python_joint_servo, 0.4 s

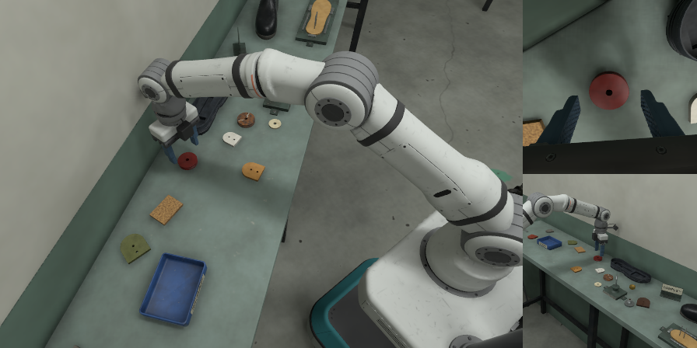R joints -30 52 58 0 70 16, 667 344 52, 0 -1 -100, 24 -97 1, 66. Torso joints 444. Camera 105 509 736, 46 -33 -82, -60 -80 -1
arm.servo_j([-0.517, 0.909, 1.018, -0.006, 1.221, 0.273])
arm.gripper.move(0.066)
torso.move(0.444)

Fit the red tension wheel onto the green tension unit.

arm.servo_j([-0.517, 0.909, 1.028, -0.005, 1.210, 0.269])
